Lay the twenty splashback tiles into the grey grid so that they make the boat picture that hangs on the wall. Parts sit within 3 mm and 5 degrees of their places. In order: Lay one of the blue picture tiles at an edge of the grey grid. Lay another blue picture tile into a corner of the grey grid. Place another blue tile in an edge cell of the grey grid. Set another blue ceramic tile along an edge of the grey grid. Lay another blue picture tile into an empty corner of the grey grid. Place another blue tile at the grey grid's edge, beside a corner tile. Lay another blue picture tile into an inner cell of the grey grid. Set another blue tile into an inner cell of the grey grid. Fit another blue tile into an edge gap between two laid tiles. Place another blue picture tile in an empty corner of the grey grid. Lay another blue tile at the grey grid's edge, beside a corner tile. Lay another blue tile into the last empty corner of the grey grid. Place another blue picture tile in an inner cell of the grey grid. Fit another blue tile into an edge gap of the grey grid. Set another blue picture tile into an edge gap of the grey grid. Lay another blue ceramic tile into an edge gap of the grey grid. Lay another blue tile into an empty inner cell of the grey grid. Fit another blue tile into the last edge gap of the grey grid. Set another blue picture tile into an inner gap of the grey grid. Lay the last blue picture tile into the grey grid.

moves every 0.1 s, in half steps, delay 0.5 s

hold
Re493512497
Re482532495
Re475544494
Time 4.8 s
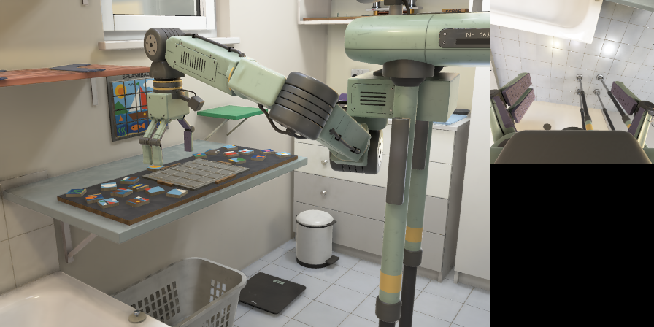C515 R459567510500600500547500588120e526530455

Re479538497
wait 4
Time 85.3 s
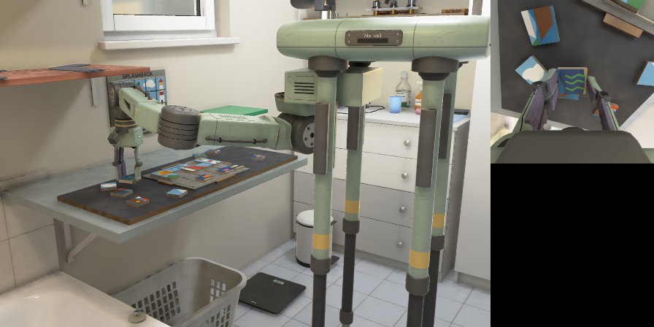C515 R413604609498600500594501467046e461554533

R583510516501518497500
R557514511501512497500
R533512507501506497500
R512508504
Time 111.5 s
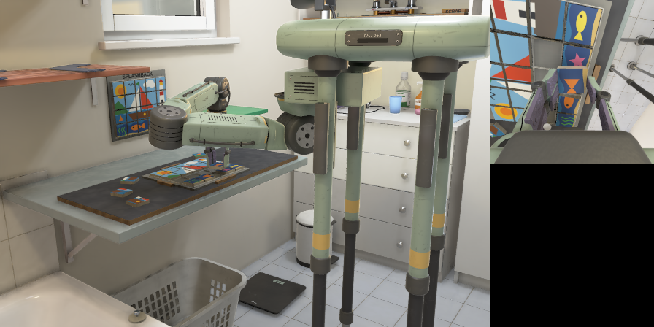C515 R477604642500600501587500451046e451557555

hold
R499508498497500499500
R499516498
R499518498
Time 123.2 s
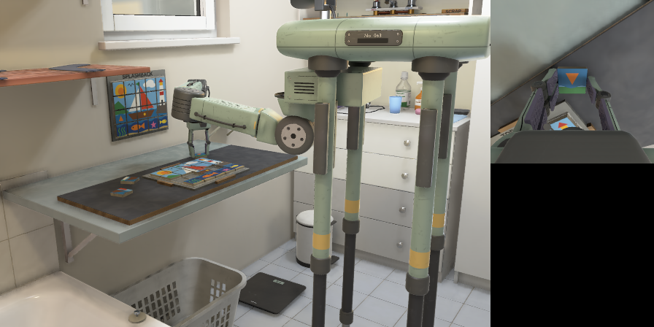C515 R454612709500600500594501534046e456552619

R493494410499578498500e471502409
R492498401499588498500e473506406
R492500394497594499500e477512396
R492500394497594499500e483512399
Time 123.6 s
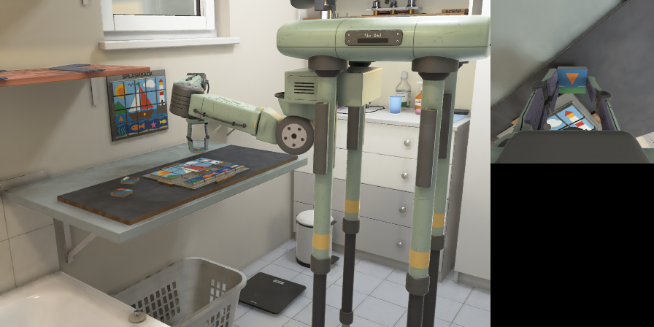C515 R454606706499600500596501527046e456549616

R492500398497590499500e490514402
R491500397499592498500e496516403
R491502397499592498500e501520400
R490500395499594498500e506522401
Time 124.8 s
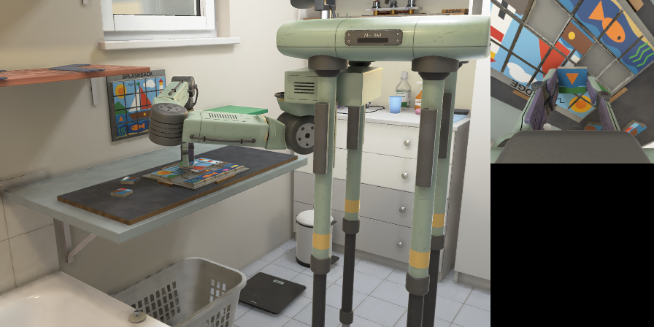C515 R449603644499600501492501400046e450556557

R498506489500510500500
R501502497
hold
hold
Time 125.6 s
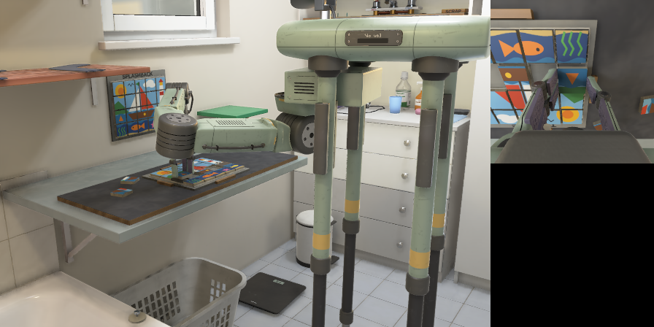C515 R448606625500600500438500421046e459559536

R500508500
R500504500500500500512
hold
hold
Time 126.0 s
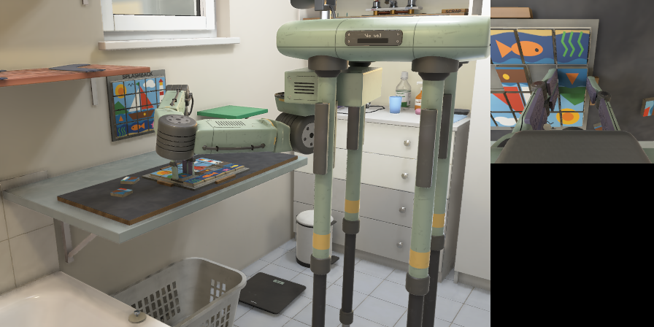C515 R448608625500600500439500421046e458560536

hold
R500498500
R500488500
R497478499
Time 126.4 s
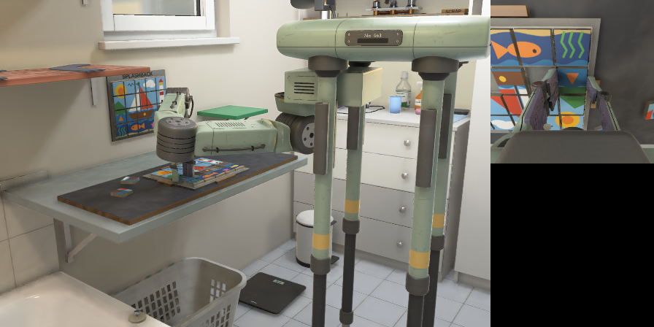C515 R448610625500600500439500421049e458562536

R485470502500496500500e499478506
R470470505500490500500e498474508
R446482508500482500500
R424496510500476500500
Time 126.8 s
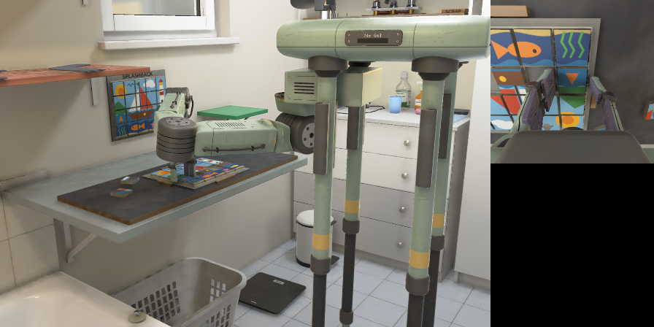C515 R448610625500600500439500421059e458562536

R404502513500470500500
R394502515500466500500e483494537
R391502515501464502500e481490545
R391502515499464503500e482490547
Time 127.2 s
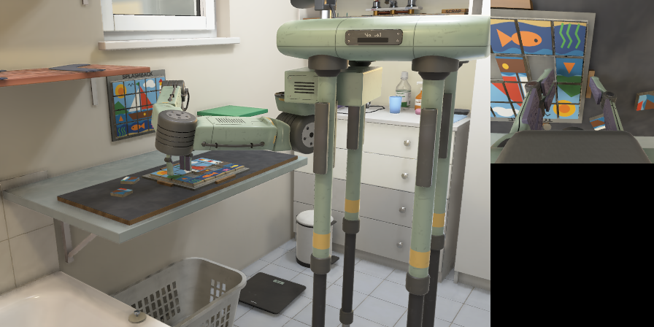C515 R444604626500600500442500418059e458558537

R404508513499468503500
R424512510499476503500
R451518505499484503500
R473516503501490502500
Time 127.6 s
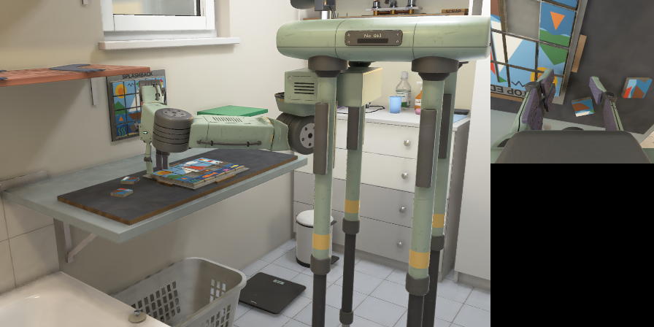C515 R427604628501600500458500409059e455557544

R489510502
hold
hold
hold
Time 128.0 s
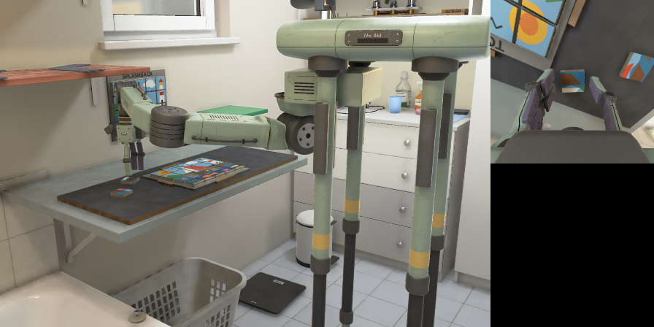C515 R406606630501600500481500402059e451557553

R500514500
R501524502498500501500
R501524502
R501514502500500500481
R500506500
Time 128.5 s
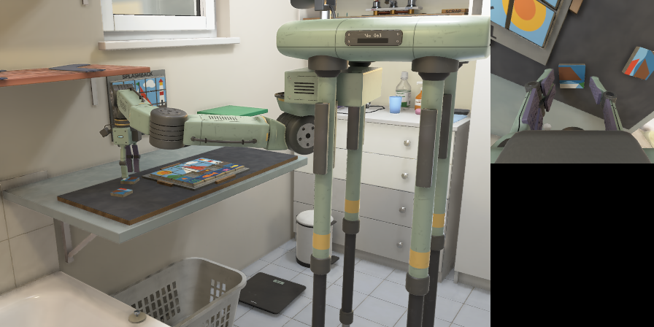C515 R404607631500600500483500401059e451558555

hold
hold
R500500500
hold
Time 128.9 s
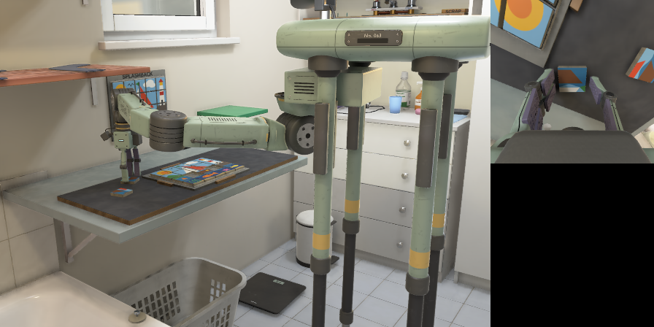C515 R404611631500600499483499401059e451560555

R500498500500500500492
R500488500
R503474501500502500500e501480502
R514464500500506500500
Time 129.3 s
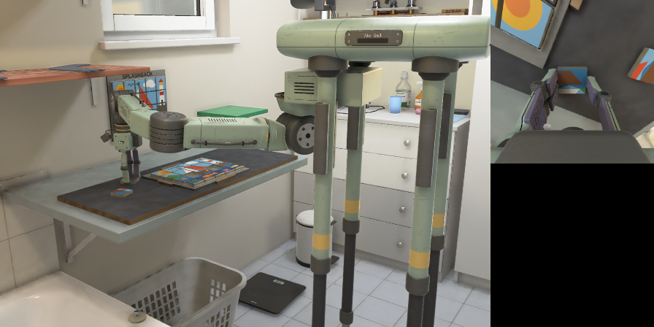C515 R404612631500600500484500401047e451561554

R534462502500510500500
R564474504500516500500
R591488509500524500500e511494469
R614498508500532500500e511498469
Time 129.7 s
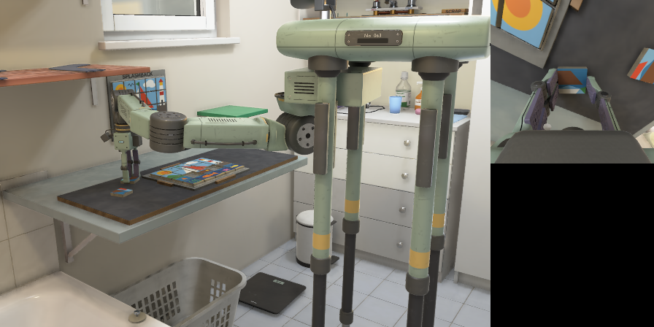C515 R404611631500600500484500401047e451560554

R627498510499536498500e511498472
R630496510501536497500e509498480
R630496510500534496500
R612500509501530497500
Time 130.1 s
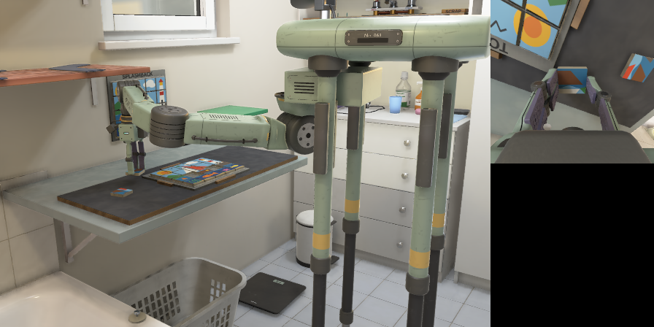C515 R411604632500600500477500403046e452557552

R590508507501524497500
R557514504499516498500
R531514504499508498500
R513508501
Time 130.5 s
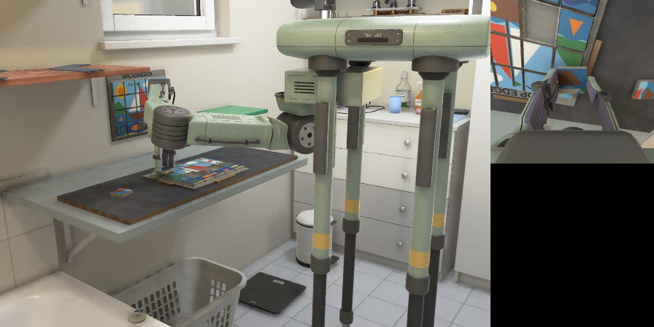C515 R432604633499600500457499410046e454556546

hold
R500500500
hold
hold
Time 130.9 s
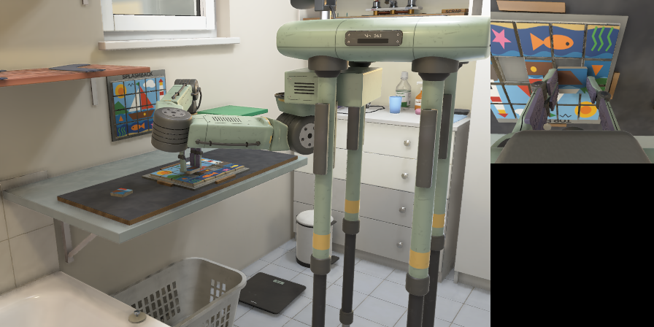C515 R454605635499600500440500420046e454558546

R499506503500502500500e500496500
R499512503
R499512503
R500510500
hold
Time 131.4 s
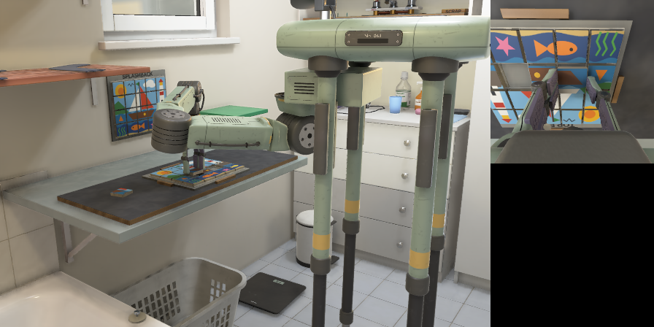C515 R456606635500600500439500421046e454558546

R502504499500500500512
R500502500
hold
hold
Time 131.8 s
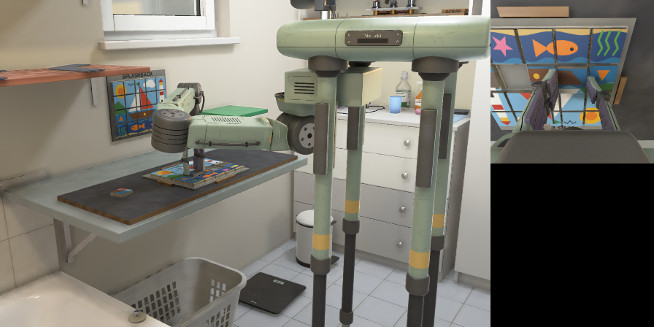C515 R456608636500600500438500421046e454558546

R500498500
R500488500
R499478498
R487474491500498500500
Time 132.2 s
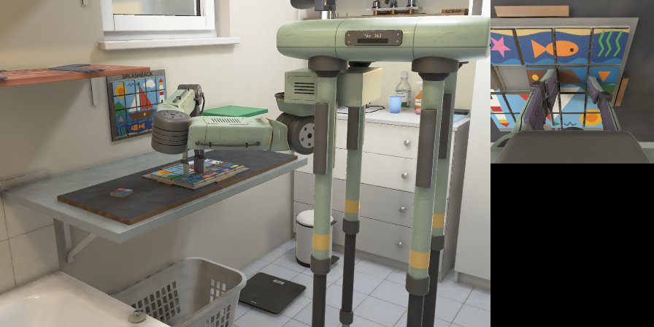C515 R456609636500600500438500421054e454559546

R474478481500496500500
R450486466502494499500e516494469
R427494449500492500500
R410500436500488500500
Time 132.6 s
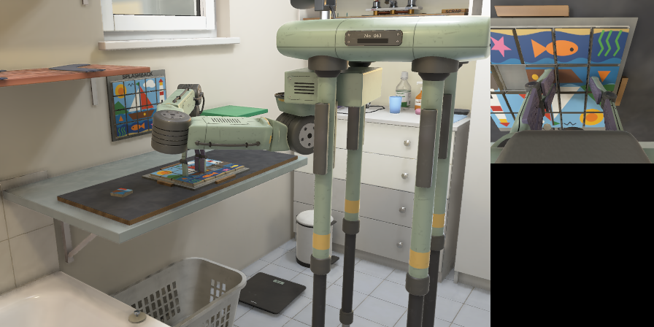C515 R456608636500600500438500421059e454559546

R402502432500488500500e521510458
R398500429500488500500e520506464
R396500426498486501500e516500473
R398502429498486501500e512504481
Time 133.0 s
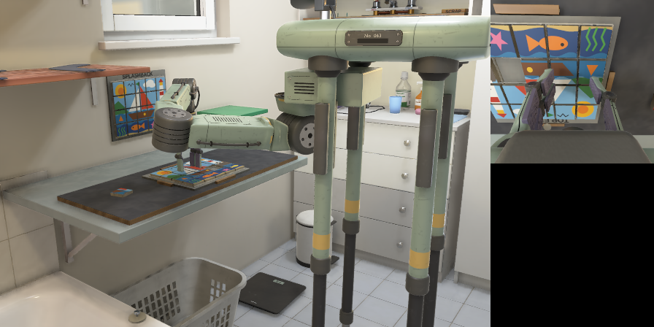C515 R451603632500600500440500420059e455557543

R402502432499488503500e507502489
R415508440499490503500e505502492
R431516451499492503500e502502496
R455520470498494501500
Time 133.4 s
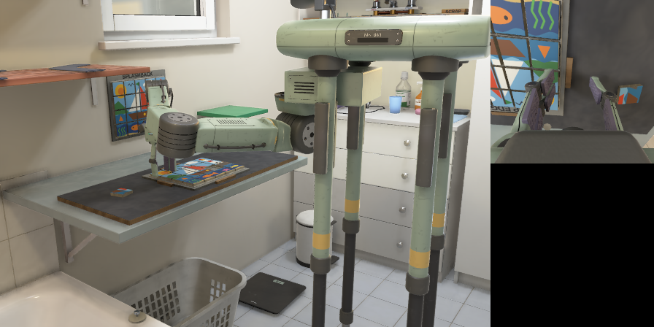C515 R431603618501600500447501415059e460559534

R475518483
R490512495
R497504499
hold
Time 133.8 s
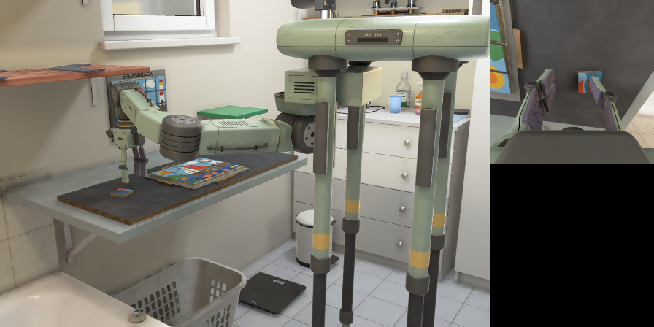C515 R413604605501600500454501411059e462560531

hold
hold
R501512502501500502500
R501522502
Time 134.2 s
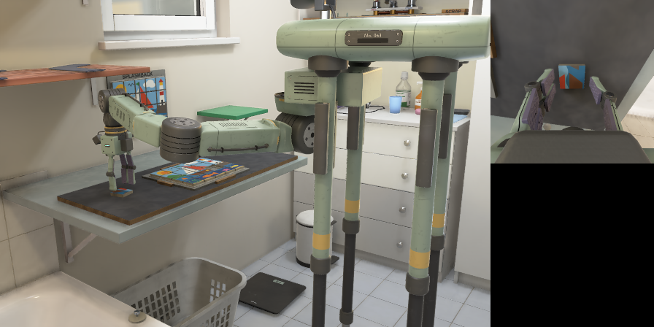C515 R405608599501600500457500410059e462561531

R500522500
R500514500500500500481
hold
hold
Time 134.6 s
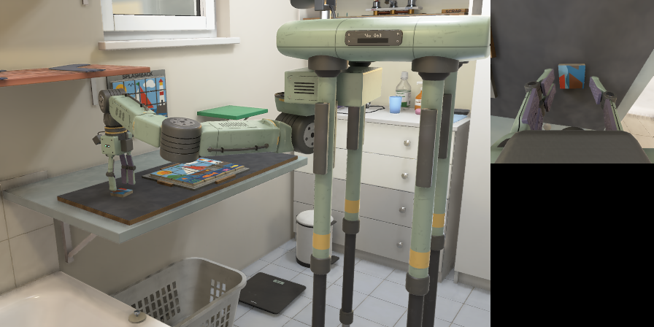C515 R405608599500600500457500410059e462561531

hold
hold
hold
R500498500500500500492
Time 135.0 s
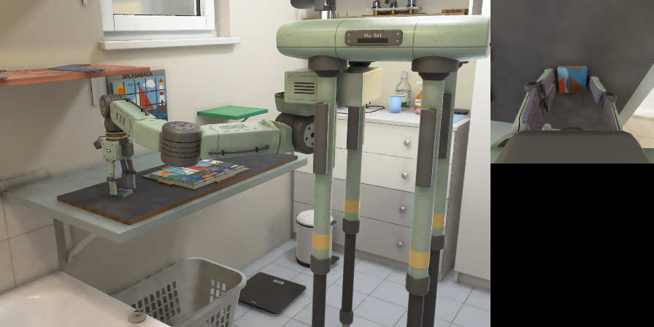C515 R405611600500600500457500410056e462563530

R500486500
R501474502500498500500
R511464510500492500500
R525462520500486500500
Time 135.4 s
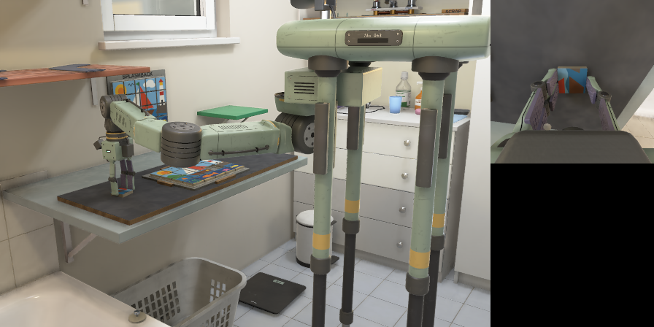C515 R405612600500600500457500410047e462563530

R546472539500474500500e499476506
R566484555500462500500
R582494569499452498500
R590498575501448497500e488490522
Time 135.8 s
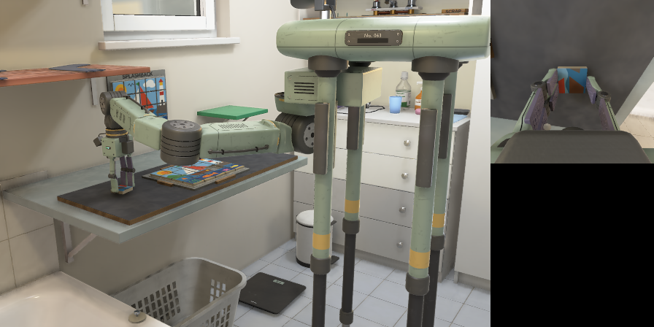C515 R405608600500600500458500409046e462562531

R593500579502446499500e485486529
R596500581502444499500e482484535
R595500579502444499500e480480543
R595500579501444497500e478476552
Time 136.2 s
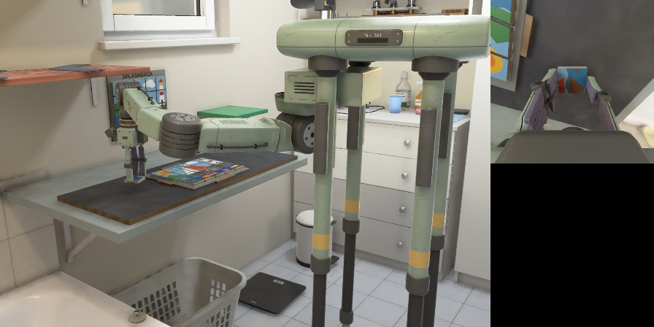C515 R416603609499600500478500402046e461558532

R596500581501442497500e478472562
R595498579501444497500e477474569
R595500579500444500500e479472575
R594500578500446500500e482470580
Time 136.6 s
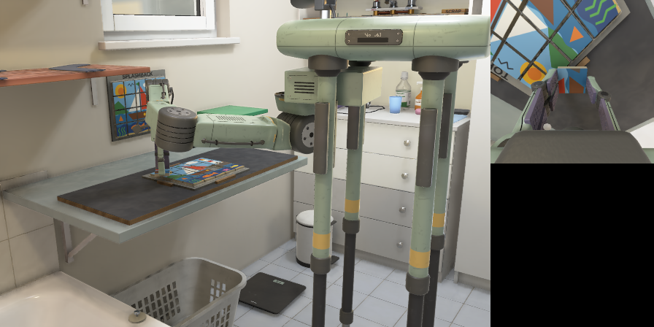C515 R433603623499600500511500401046e458556537

R581506567502452499500e488474574
R562510553502462499500
R540514534502474499500
R521512518502486499500
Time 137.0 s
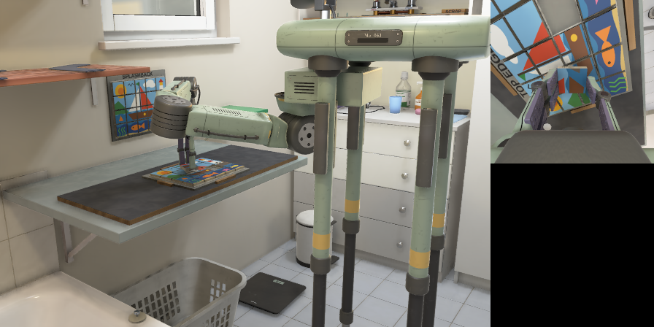C515 R455603641500600500553500415046e454550550

R509508506
hold
hold
hold
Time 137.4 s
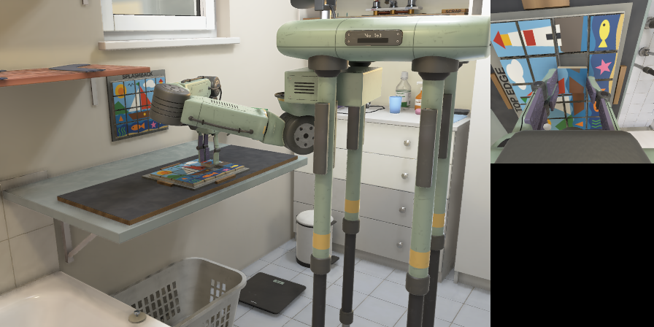C515 R469604653500600499575500434046e451545565

R499506503
R499510503
R501512502
R500510500498500501500
hold
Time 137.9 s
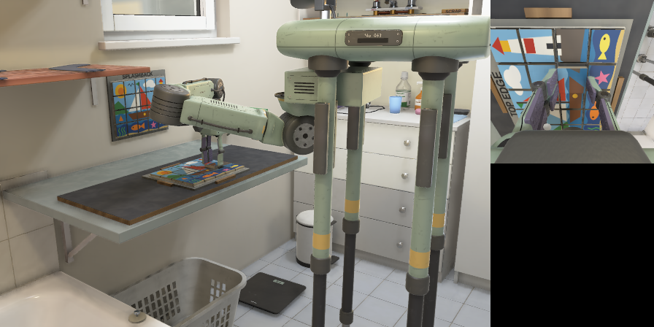C515 R472606656500600500579500439046e450545568

R500504500500500500512
hold
hold
hold
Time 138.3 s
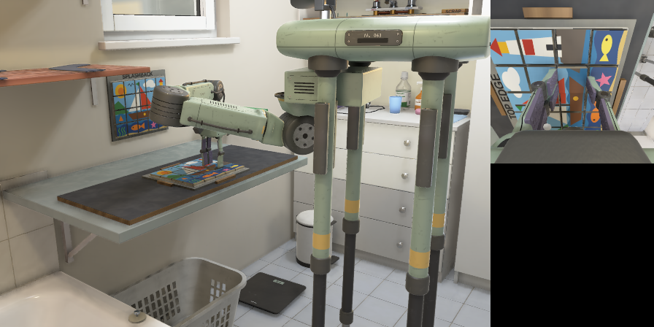C515 R472608656500600500579500438046e450546568

R500498500
R500488500
R500476500500500500540
R496472498500500500540
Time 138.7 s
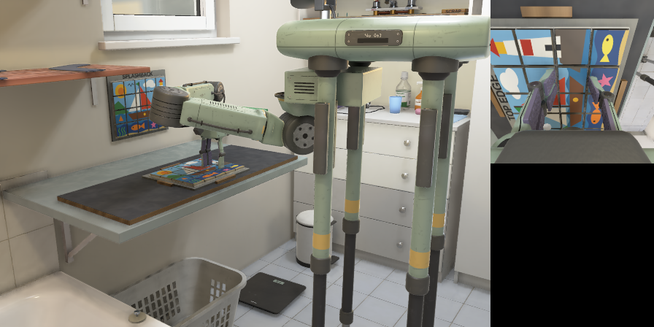C515 R472609656500600500579500438058e450546568

R494470494500500500540
R485456488500500500540e509476485
R475438483500500500540e512470478
R465424475500500500537e515470471
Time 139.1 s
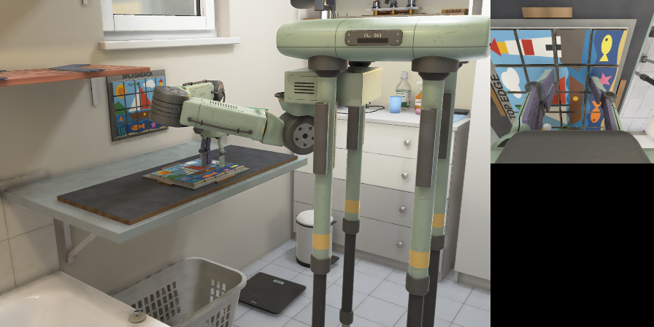C515 R472608656500600500579500438059e450546568

R458418467e516474469
R450414463e518474465
R449414464e517474470
R455428467e515478479
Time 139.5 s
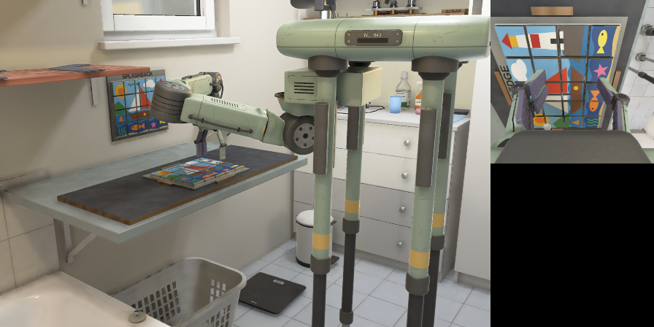C515 R470599654500600500579500438087e451543567

R464444473e512482485
R474464481
R484478489
hold
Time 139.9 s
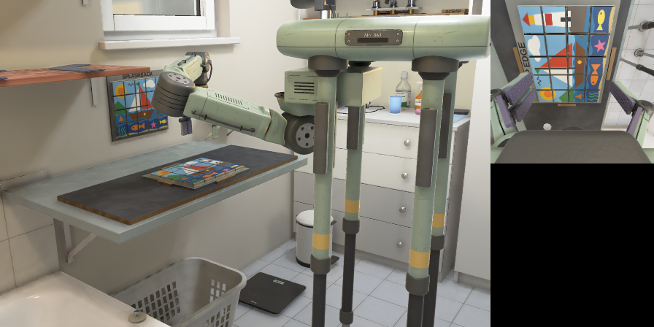C515 R462584649500600500579500438118e454537560

hold
hold
hold
hold
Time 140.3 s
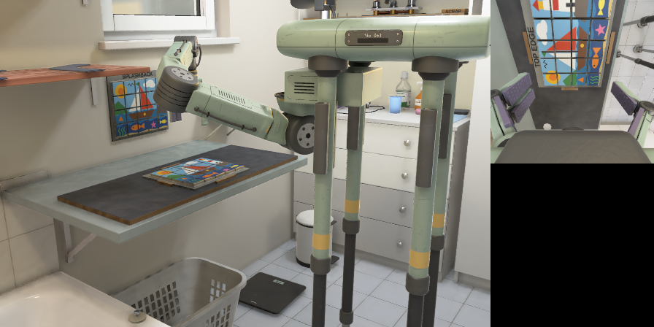C515 R454571642500600500579500438120e457534555

hold
hold
hold
hold
